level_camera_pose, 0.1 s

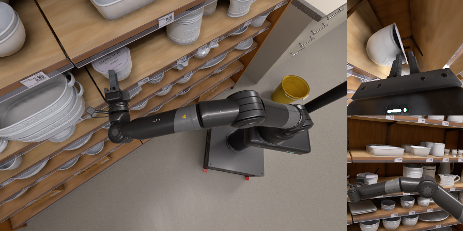R -224 503 362, -23 -14 96, 4 -99 -13, 20. Camera 624, 0 93 37, 100 0 0
R444626341477486596504401487020

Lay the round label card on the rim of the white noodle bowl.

R447626334477486596504401487051
